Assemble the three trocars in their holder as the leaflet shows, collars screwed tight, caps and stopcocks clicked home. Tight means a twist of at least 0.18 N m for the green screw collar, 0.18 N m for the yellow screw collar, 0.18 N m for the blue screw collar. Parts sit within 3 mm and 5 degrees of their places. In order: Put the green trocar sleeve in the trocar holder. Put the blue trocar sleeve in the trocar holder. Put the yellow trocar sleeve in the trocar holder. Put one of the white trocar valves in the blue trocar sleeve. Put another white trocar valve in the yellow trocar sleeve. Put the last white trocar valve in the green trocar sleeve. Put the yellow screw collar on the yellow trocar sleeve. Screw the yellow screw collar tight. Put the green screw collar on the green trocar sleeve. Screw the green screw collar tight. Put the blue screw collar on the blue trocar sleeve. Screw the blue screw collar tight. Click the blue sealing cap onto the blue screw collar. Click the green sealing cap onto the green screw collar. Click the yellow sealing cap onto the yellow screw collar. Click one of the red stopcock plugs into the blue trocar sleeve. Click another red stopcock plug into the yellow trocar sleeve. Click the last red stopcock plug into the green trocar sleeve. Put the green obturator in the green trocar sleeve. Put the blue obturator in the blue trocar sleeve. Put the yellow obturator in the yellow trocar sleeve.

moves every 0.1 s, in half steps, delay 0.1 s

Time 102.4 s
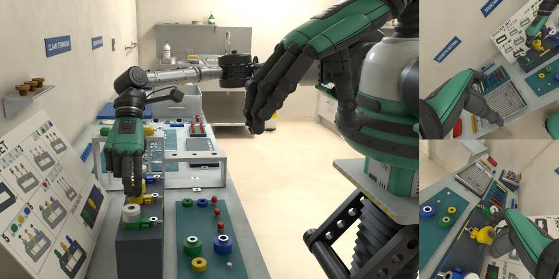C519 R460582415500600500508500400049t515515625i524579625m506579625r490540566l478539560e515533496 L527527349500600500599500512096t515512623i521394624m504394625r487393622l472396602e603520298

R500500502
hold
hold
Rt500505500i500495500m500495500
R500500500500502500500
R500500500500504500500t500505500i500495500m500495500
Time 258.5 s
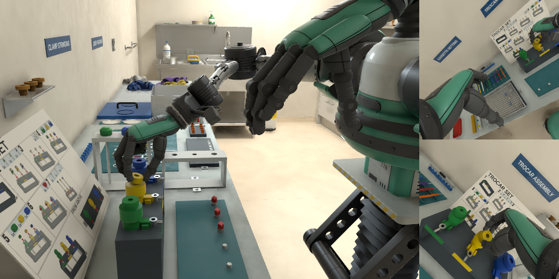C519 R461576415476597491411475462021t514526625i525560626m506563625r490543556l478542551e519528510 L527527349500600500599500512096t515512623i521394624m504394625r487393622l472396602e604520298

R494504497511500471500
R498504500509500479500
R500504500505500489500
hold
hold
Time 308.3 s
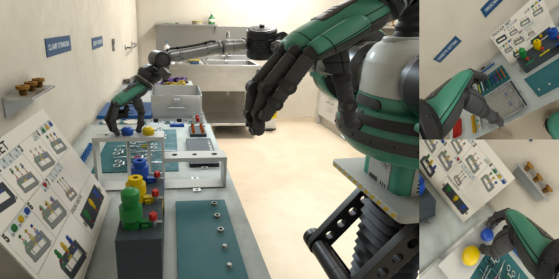C519 R438576490499600499411499455047t515516624i524577625m506577625r490540566l479539559e536516534 L527527349500600500599500512096t515512623i521394624m504394625r487393622l472396602e604520298

Rt500505500i500496500m500495500
Rt500505500i500496500m500495500
Rt500504500i500496500m500495500
Rt500504500i500496500m500495500
Rt500505500i500496500m500495500
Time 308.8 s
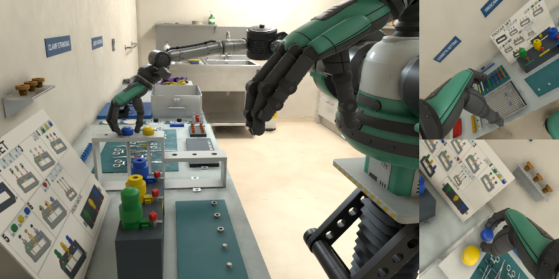C519 R438576490499600499411499455034t515521625i523571625m506570625r490540566l479539559e536516534 L527527349500600500599500512096t515512623i521394624m504394625r487393622l472396602e604520298

Rt500505500i500496500m500499500
Rt501506500i500496500m500501500
Rt500501500i500496500
Rt501506499i500499500m500496499
Rt501512497i499496499m500493498r500500497l500501498
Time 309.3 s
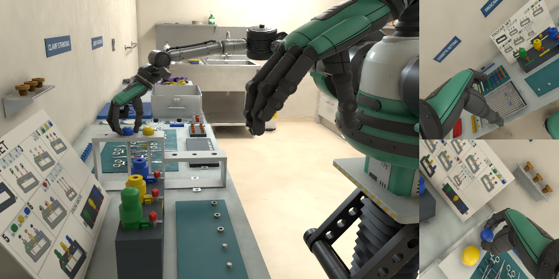C519 R438576490499600499411499455030t514524625i524567626m506569626r490540566l479539559e536516534 L527527349500600500599500512096t515512623i521394624m504394625r487393622l472396602e604520298

Rt501510498m500494499l501500497
Rt501511497r500500497l501500497
R500496500t501511497i499495498m500494498r500500497l501501497
R500472500l501500497
R500442500r500500497l500500498e502476498
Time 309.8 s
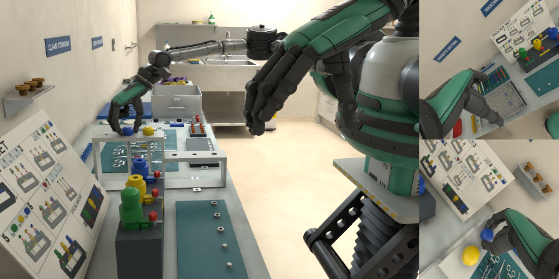C519 R438575490499600499411499455027t515526624i523568625m507568626r490540562l479540556e536516534 L527527349500600500599500512096t515512623i521394624m504394625r487393622l472396602e604520298

R500414500t501513497i500494499r500501497l500500498
R500402500l500500498
R500396500500500498500m499494498r500501497l500501498
R500398500t501515496i499493498m499493497
R500398500r500501498l500501499
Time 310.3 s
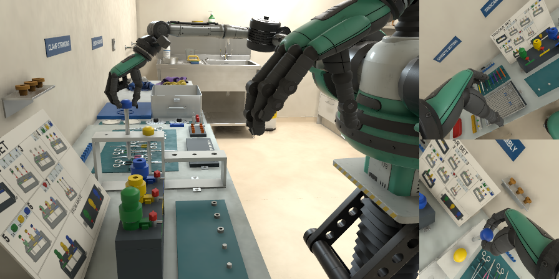C519 R438553490500600499411499455027t515526624i524567625m506567625r490541558l479540552e537510534 L527527349500600500599500512096t515512623i521394624m504394625r487393622l472396602e604520298

R500400498l500501499e498464484
R502410498m500493498r500501499e500464484
R502424496r499501499l500501499
R511448477
R518470448500502500500
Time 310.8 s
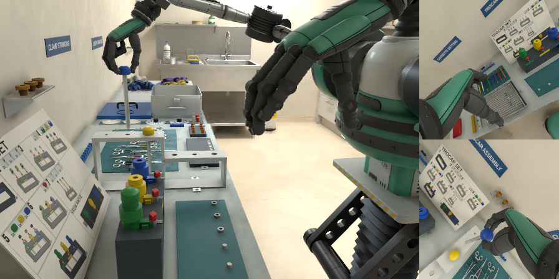C519 R439531490500600499411500455026t515526624i524567625m506567625r490543556l478541551e536502530 L527527349500600500599500512096t515512623i521394624m504394625r487393622l472396602e604520298

R530486417500514500500
R539490394500526500500e504468484
R546494381500528500500e499458474
R547494377500526500500
R547496379500528500500
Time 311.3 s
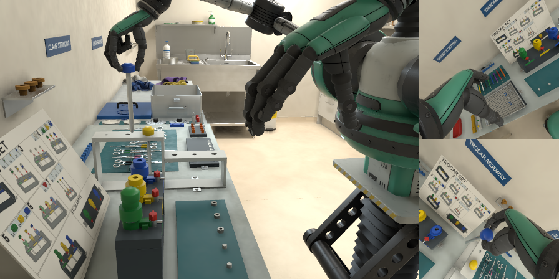C519 R448528466500600499405500470026t515526624i524567625m506567625r489543556l478542551e536495526 L527527349500600500599500512096t515512623i521394624m504394625r487393622l472396602e604520298

R544500382498528500500
R539504396498522500500e485464444
R533508413498514500500e488470448
R520518448
R509526479500502500500
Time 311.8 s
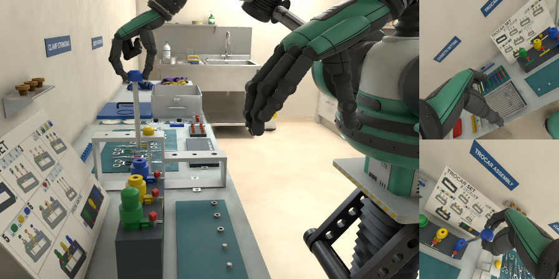C519 R457529439499600499401499487026t515526624i524567625m506567625r489543556l478542551e533486513 L527527349500600500599500512096t515512623i521394624m504394625r487393622l472396602e604520298

R502520496
hold
hold
hold
hold
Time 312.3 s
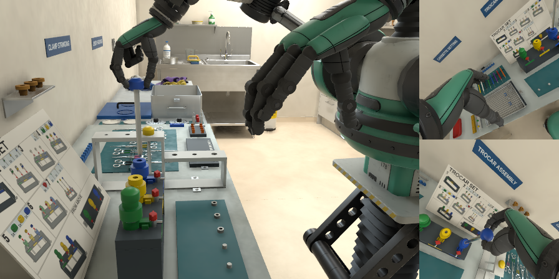C519 R458532438500600499401499488026t515526624i524567625m506567625r489543556l478542551e532486512 L527527349500600500599500512096t515512623i521394624m504394625r487393622l472396602e604520298

hold
R500508502502500500500
R500516502
R500522502502500502500
R500522500
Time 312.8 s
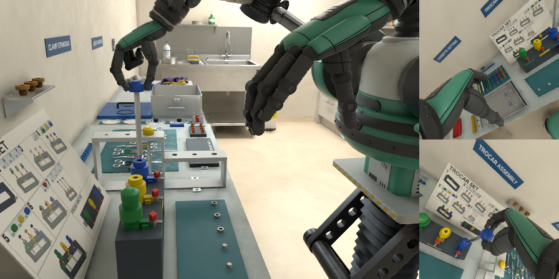C519 R458534438499600500401499488026t515526624i524567625m506567625r489543556l478542551e531487512 L527527349500600500599500512096t515512623i521394624m504394625r487393622l472396602e604520298

hold
R502506500
hold
hold
R500520500
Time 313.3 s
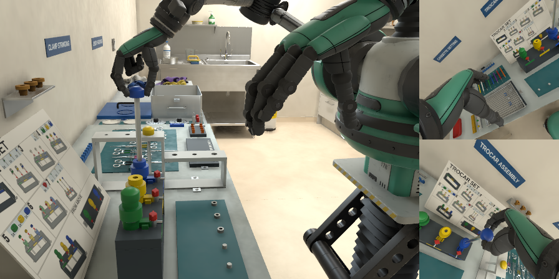C519 R458537438499600500401499488026t515526624i524567625m506567625r489543556l478542551e531488512 L527527349500600500599500512096t515512623i521394624m504394625r487393622l472396602e604520298

R500542500500502500500
R500562502e492514501
R500570502e490516501
R500576500e488520501
R500574500e486522498
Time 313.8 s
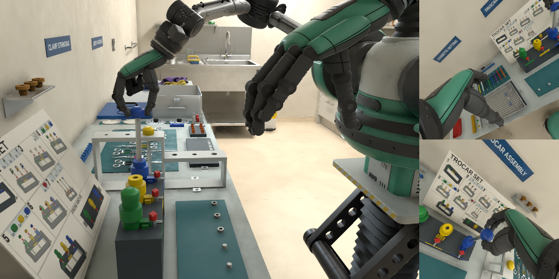C519 R458550438499600500401499489027t515526624i524567625m506567625r489543556l478542551e529491513 L527527349500600500599500512096t515512623i521394624m504394625r487393622l472396602e604520298

R500576500e486524498
R500574500e486524496
R500570500e487522494
R500560500
R502544500
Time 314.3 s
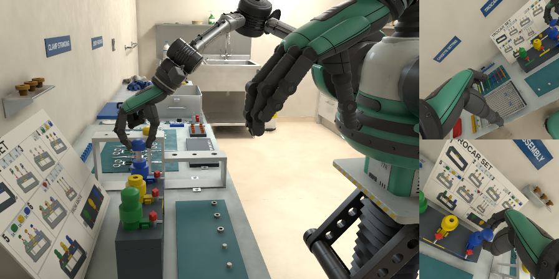C519 R458569438499600500401499489026t515526624i524567625m506567625r489543556l478542551e526497512 L527527349500600500599500512096t515512623i521394624m504394625r487393622l472396602e604520298

R502532500
R502516500
Ri498492498
R500500500
hold
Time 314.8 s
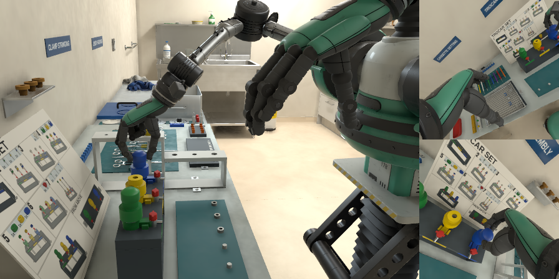C519 R458575438499600500401499489027t515526624i523567625m506567625r489543556l478542551e524499511 L527527349500600500599500512096t515512623i521394624m504394625r487393622l472396602e604520298

Rt501511497i499494498m500495498
Rt500504499i500498499m500498499
Rt500499500i500501500m500501500
Rt500499500i500501500m500502500
Rt500499500i500502500m500502500
Rt500498500i500503500m500502500
Rt500494500i500506500m500506500r500499501l500499501
Rt500493500i500507500m500507500r500499502
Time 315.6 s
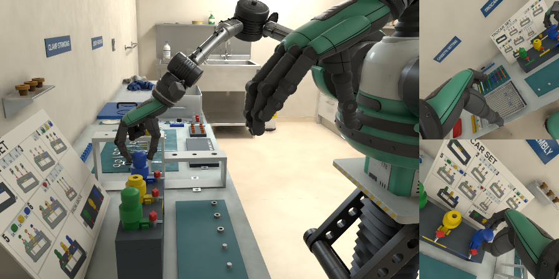C519 R458575438499600500401499489032t514523624i523570625m506570625r489543556l478542551e524499511 L527527349500600500599500512096t515512623i521394624m504394625r487393622l472396602e604520298

Rm500506500r500498506l501498505
Rr500499504l501499504
Rt501499500l501498504
Rr501498503l501499505
R500494500r501498503
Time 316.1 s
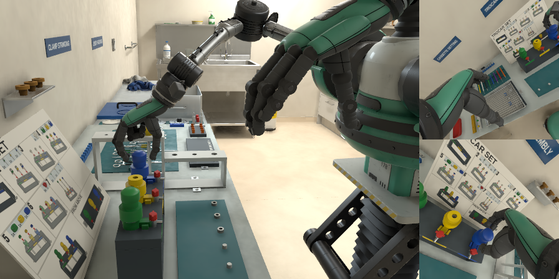C519 R458575438499600500401499489045t514517624i523577625m506577625r490541561l478539555e524499511 L527527349500600500599500512096t515512623i521394624m504394625r487393622l472396602e604520298

R500472500r500499503
R500450504
R499452524r500501501e519482522
R496470550r500501501e526490537
R492482584r500501501e535502559
